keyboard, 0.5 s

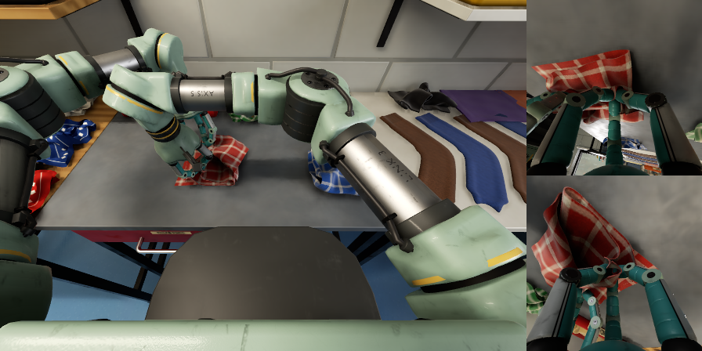R -178 399 343, 9 98 20, -98 13 -18, 2, tips 0 -12 144, 6 2 142, -8 1 141. L -170 400 436, 24 93 -27, -19 32 93, 2, tips 0 10 143, 8 -4 143, -7 -3 142. Base. Head 0 52. Camera 1207, 0 79 62, 100 0 0

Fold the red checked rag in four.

R> a2 f2 s1 k1 j3 x2 thumb 0 -23 15 index 29 16 22 middle -27 17 21 L> a1 f3 w1 q3 j5 x2 thumb 0 25 14 index 28 -17 22 middle -28 -16 22
